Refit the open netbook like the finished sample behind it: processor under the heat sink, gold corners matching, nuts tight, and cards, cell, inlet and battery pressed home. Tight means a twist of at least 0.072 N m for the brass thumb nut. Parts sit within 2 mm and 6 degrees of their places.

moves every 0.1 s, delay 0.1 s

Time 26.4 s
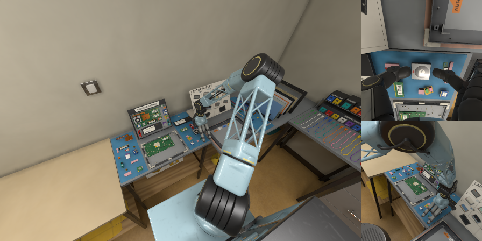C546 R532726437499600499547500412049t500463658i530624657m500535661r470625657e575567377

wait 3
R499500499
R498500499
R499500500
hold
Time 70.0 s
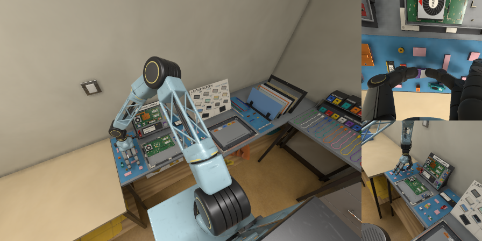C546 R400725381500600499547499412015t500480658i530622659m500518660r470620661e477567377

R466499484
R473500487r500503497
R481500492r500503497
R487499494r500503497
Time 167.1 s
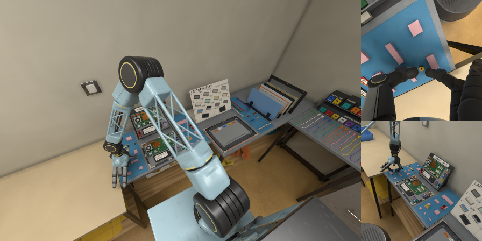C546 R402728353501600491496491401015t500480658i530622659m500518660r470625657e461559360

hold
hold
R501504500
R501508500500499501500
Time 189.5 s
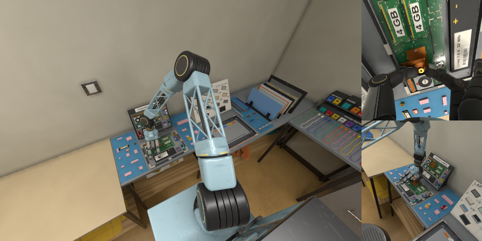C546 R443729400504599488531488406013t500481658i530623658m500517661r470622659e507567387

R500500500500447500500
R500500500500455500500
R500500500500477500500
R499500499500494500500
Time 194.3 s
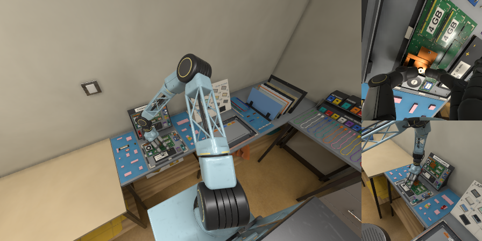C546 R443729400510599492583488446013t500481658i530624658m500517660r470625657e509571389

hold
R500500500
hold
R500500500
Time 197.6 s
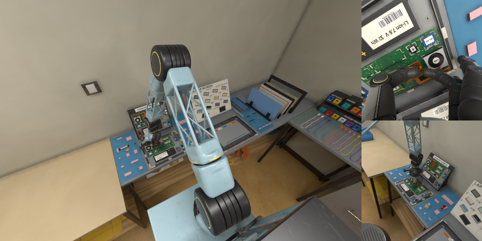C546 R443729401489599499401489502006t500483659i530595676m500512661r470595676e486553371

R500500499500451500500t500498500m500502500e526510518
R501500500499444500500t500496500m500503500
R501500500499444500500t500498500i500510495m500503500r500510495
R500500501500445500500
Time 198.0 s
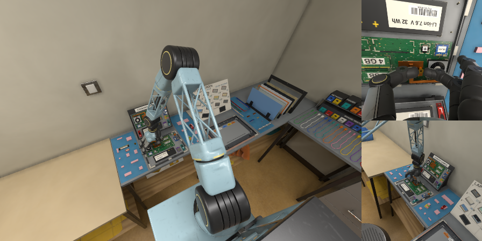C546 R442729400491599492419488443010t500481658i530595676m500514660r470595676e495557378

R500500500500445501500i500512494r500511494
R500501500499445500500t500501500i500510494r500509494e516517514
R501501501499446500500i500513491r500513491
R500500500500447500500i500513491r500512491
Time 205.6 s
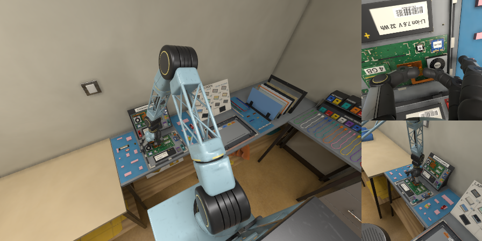C546 R442729400489599497402488483006t500483659i530597675m500512661r470596675e490555374

R500499499500507500500
hold
hold
R501500499500498500500t500505497m500492495
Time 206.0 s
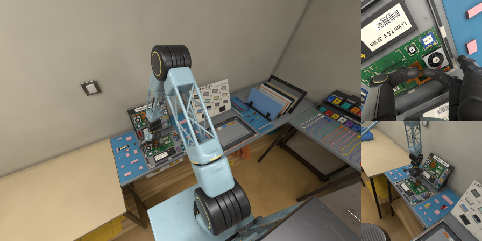C546 R442729400488599500401489507006t500483659i530595676m500512661r470594676e486553371

R501500499500497500500t500501499m500499499
R501500500500494499500t500499500m500501500
R501500500500488499500
R500500499500470500500t500498500m500501500
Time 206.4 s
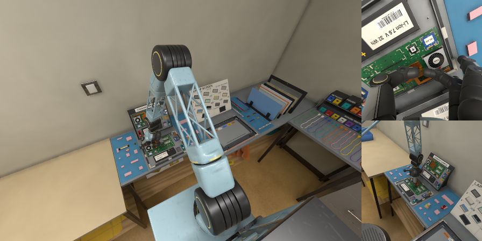C546 R443729401489599499401489503007t500483658i530595676m500513661r470594676e486554371

R500500500500451501500t500497500m500502500
R501500501499444501500t500497500i500513493m500504500r500513494
R501500501499444500500t500498500i500517491m500504499r500520489
R500500500500445500500t500499500i500516491r500518490e521516516
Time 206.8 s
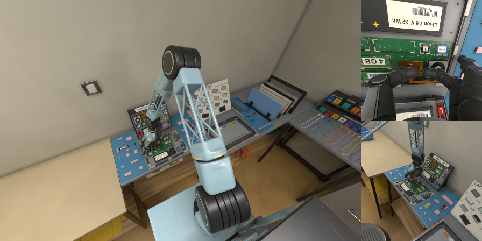C546 R443729400491599492418488443011t500481658i530598675m500515661r470597675e497558378

R499500500500447501500t500501500i500513492r500513491
R500501499499447500500i500510493r500509493
R501501501500447500500i500508493r500508494
R500500500500448500500i500506495m500499500r500507495
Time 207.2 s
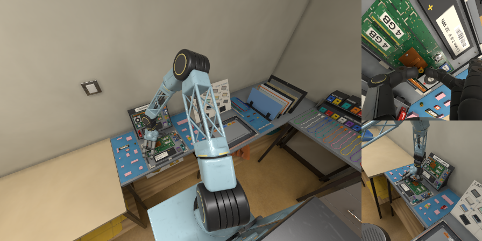C546 R443729400499599487487487402014t500480658i530618663m500517660r470617663e506565385

R500500499499448500500i500505496r500505496
R500500500499447500500
R500500500500447500500
R500500500500452500500i500503497r500503497
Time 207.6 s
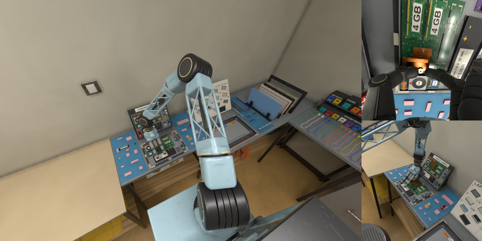C546 R443729400508599489562487423013t500481658i530622659m500517660r470622659e510571389

R500500500500472500500
Ri500503497
Rr500505496
Ri500504496
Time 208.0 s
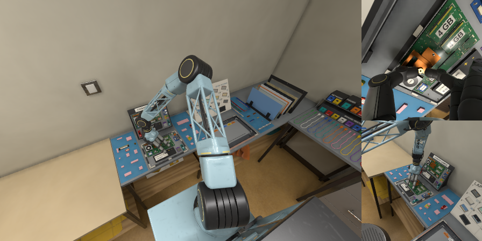C546 R443729400511599494590487458013t500481658i530622660m500517660r470621660e510573390

Rt500502500i500503497m500498500r500502498
Rt500505500m500495500
R499499499500502500500t500502500
Rt500500499m500495500
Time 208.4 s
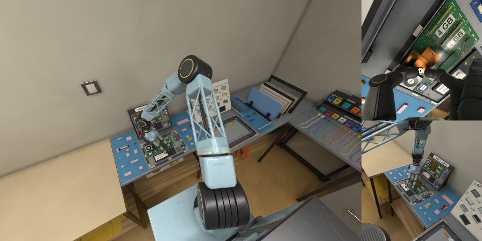C546 R443729400511599494590487458010t500482658i530622660m500515660r470625657e510573390

R501500500500503500500t500499499m500495500
R501500500500505500500t500501499m500499500
R500500500500511500500t500504498i500502498m500496497r500498502
R499500500500528500500t500507497i500498501m500493495r500493506
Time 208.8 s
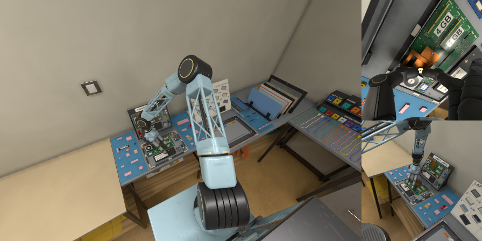C546 R443728400511599493587487453006t500481658i530621660m500511661r470624657e510572390

R500500500500545500500t500508496i500494504m500490493
R500500500500552500500i500493505m500489493r500492506
R500500500501553500500t500508496i500495503m500488493r500492506
R500499500501553500500i500498501r500492506
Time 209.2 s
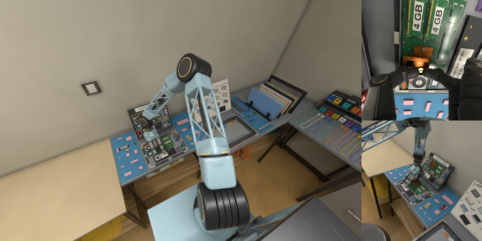C546 R443729400506599488547487412006t500482658i530611668m500511660r470617663e509569388

R500499500500553500500i500501499r500492505
R501500500500553500500i500503498r500492505
R501500500500553499500r500492505
R500499499500553499500r500492505
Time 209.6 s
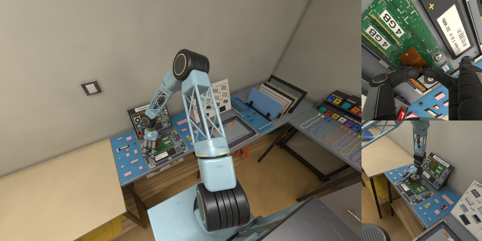C546 R442729400496599488468488406006t500483658i530604673m500511660r470607670e504563383

R500500499500554500500
R500500499500556500500
R500500499500557500500
R500499499500550500500
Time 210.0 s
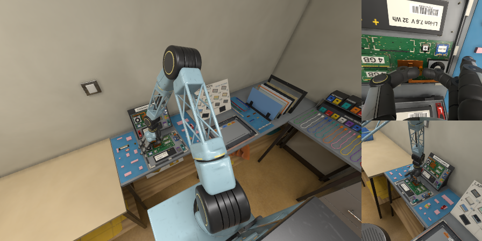C546 R442729400489599494409488460006t500483658i530605672m500511661r470600675e494556376

R500499499500529499500
hold
hold
R501500499500498500500t500507496m500489493
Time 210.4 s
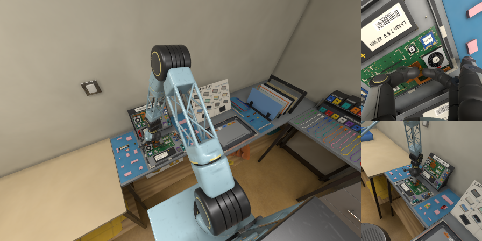C546 R443729401489599500401489507006t500483658i530605672m500511661r470600675e486553371

R501500499500497500500t500503498i500501499m500495497
R501500499500494500500t500499500i500501500m500499500
R501500499500488500500m500501500
R501500499500470500500t500498500i500502499
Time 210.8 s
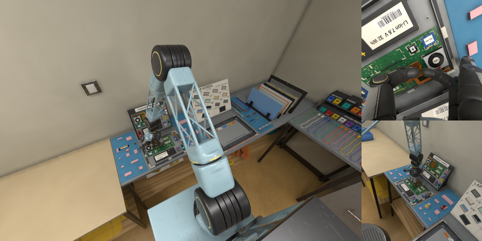C546 R443729401489599499401489503006t500483658i530603673m500512661r470600675e486553371

R501500500499451500500m500502500
R501500500499444500500t500497500i500504498m500504500r500505497
R500500500499444501500i500510493m500505500r500513492
R499500500500445501500r500513492
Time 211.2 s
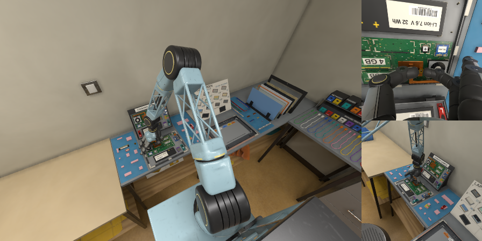C546 R443729400491599492418489444010t500481658i530606671m500514661r470600674e497558378

R500500501500446500500t500501500i500511492r500513491e518517515
R500501500499447500500t500501500i500510492r500511492
R500501500499447500500i500509492m500500499r500510492
R501500500500447500500i500505496r500507494
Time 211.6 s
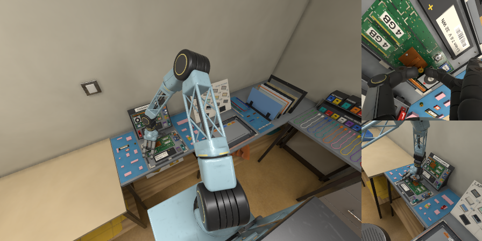C546 R443729400499599487487487402014t500480658i530617664m500517661r470617664e507565386

R500500499500448500500i500505496r500504496
R499500500500448500500r500503497
R500501500499447500500i500504496
R501500500499452500500
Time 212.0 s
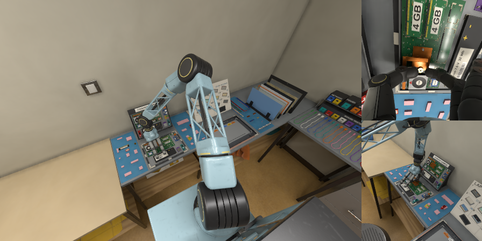C546 R443729400508599490562487423014t500481658i530622659m500517660r470623658e510571389

R500500500500472500500
hold
hold
hold
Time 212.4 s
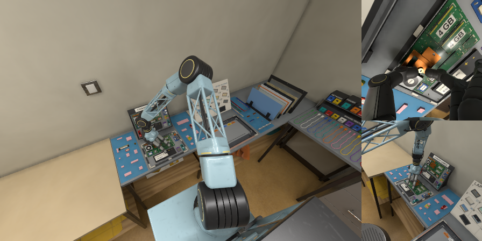C546 R443729400511599494590487458014t500481658i530624657m500517660r470624657e511573391

R500499499t500502500m500498500
R500499499500502500500t500505500m500495500
R500499500500503500500
R500500500500503500500t500500499m500495500
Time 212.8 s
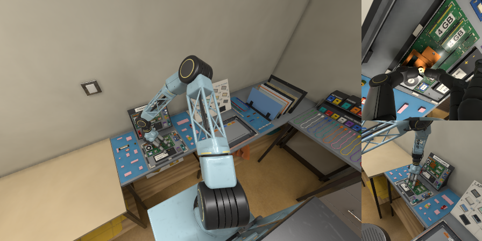C546 R443728400511599494589487456009t500482659i530624657m500514660r470624657e511573390

R501500500500504500500t500499499m500495500
R501500500500507500500t500502498m500497498
R500500500500512500500t500508496i500495505m500491494r500494505
R500500500500516500500t500512494i500493506m500485490r500493506
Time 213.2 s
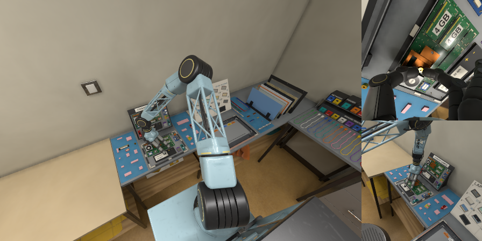C546 R443728400511599493585487449007t500482658i530624657m500512660r470624657e511573390

R500500500500518500500t500513493i500493506m500483489r500492506
R501500500500518500500t500513493i500490508m500482488r500492506
R501500500500518500500i500493505m500481488r500492506
R501500500500518500500r500492505
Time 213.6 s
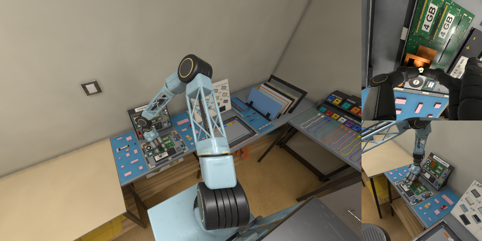C546 R443728400509599490568487428006t500483658i530613667m500512660r470615665e510571390

R501500500500519500500i500497502r500492505
R501500499500519500500r500492505
R501500499500518500500r500492505
R501500499500518499500r500492505
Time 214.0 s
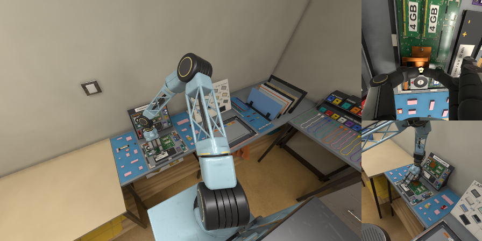C546 R443728400505599488545487412006t500483658i530606672m500512661r470605671e510570388

R501500499500518499500r500492504
R501500499500518500500
R501500499500519500500
R501500499500519500500
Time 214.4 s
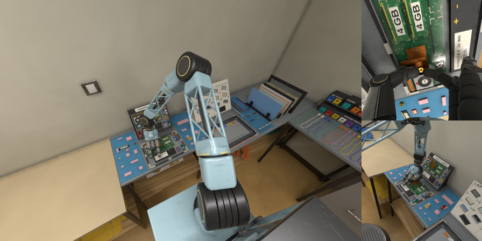C546 R443728400502599488519487403006t500483658i530606672m500512661r470596676e508568387

R501500499500518500500
R501500499500518500500
R501500499499518499500
R501500499499518499500
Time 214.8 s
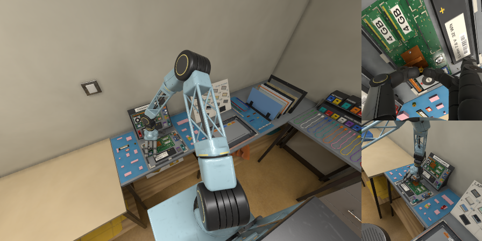C546 R443728400499599488491488401006t500483659i530606672m500512661r470596676e507565386

R501500499500518500500
R501500499500518500500
R501500499500519500500
R501500499500519500500
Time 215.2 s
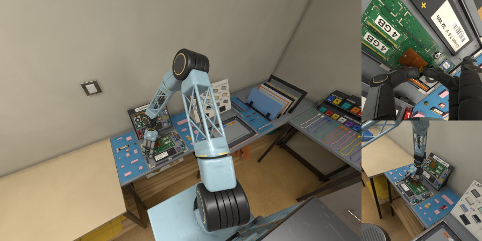C546 R443728400496599488464487408006t500483658i530606672m500512661r470596676e505563384

R500500499500518500500
R500500499500518500500
R500500499500518500500
R500500498500518499500
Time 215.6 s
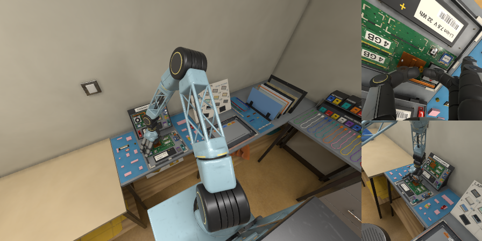C546 R442728400493599490439488422006t500483659i530606672m500512661r470596676e502561382

R500500498500518499500m500481486r500499501
R500500498500519500500
R501500498500519500500
R500500498500518500500
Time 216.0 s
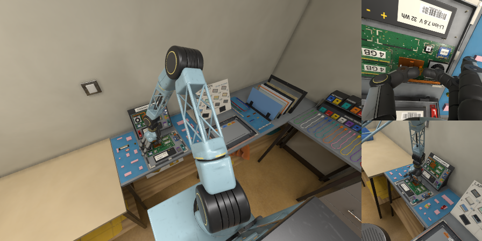C546 R442728400491599492419488442006t500483659i530606672m500512661r470595676e498558379

R500500498499518500500
R500500498499518500500
R501500499500518500500
R500500498500518500500
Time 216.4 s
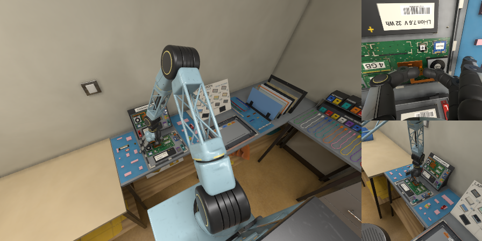C546 R442729400490599495407488466006t500483659i530606672m500512661r470595677e494556376

R500500498500519500500
R500500498500519500500
R500500498500518500500
R500500499500517500500
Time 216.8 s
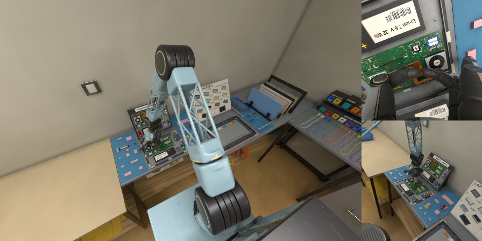C546 R443729400489599498401489494006t500483658i530606672m500512661r470595677e489554373

R500500499500511500500
hold
hold
R501500500500498500500t500509495i500501499m500485490
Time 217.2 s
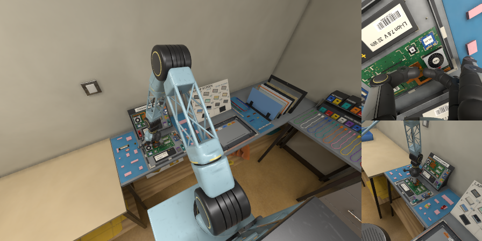C546 R443729400489599500401489507006t500484658i530606672m500512660r470595677e486553371

R501500500500497500500t500503499i500501500m500494497
R501500500500495500500t500499500i500501500m500501500
R501500500500489500500
R500500500500470500500t500498500
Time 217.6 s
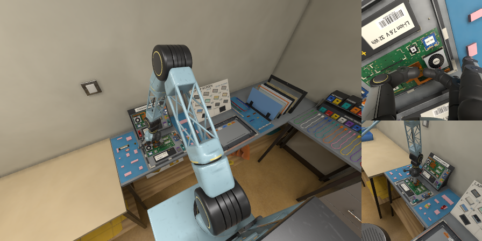C546 R443729400489599499401489500006t500483658i530606672m500513661r470595677e487553371

R500500500500452500500t500498500m500502500
R501500501499444500500t500496500i500503498m500504500r500504498
R500500500499444500500t500498500i500508494r500516491
R500500501499445501500i500508495r500516491
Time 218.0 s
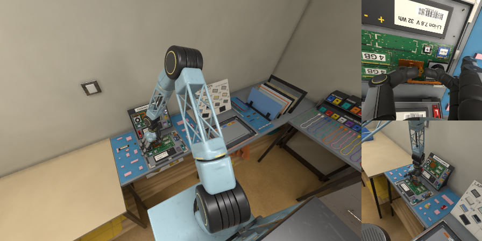C546 R443728400492599491425489435012t500480658i530606672m500515660r470597676e497558378

R500501500499446501500t500501500i500513490r500516490
R500501500500447500500r500513491
R499500500500448500500i500509493r500511491
R499500500500448500500t500500499i500508494r500508493
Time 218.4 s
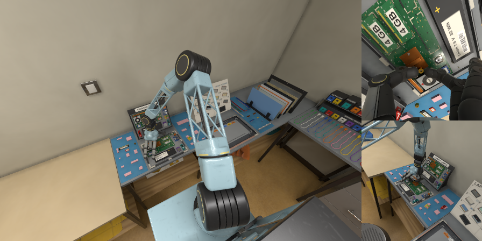C546 R443729400500599488497488401013t500481658i530618663m500517661r470618663e507566386

R501501500499447500500r500505496
R500500500499447500500i500503497r500503497
R500500500500448500500r500505496
R500500500500453500500i500503497r500503497
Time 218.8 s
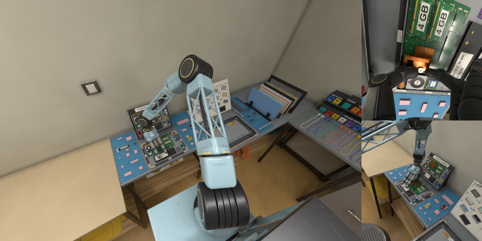C546 R443729400509599490570487430013t500481658i530622659m500517661r470622660e511572390

R500500499500472500500
R500500500500491500500
hold
hold
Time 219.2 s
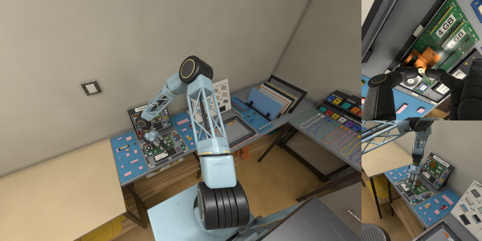C546 R443729400511599494590487458013t500481658i530622659m500517661r470624657e512574391

R500500499500501500500t500502500i500503497m500497499
R500500499500502500500t500505500m500494499
R500500500500503500500
R500500500500503500500t500499500i500503497m500495500
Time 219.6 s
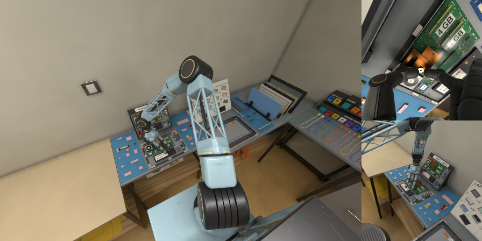C546 R443729400511599494589487456008t500482658i530622660m500513660r470625657e511573391

R501500499500504500500t500500499m500499500
R501500499500507500500t500504497i500501499m500493496r500497503
R500500500500512500500t500509495i500498502m500487492r500493506
R500500500500516500500t500512493i500494505m500483488r500493506
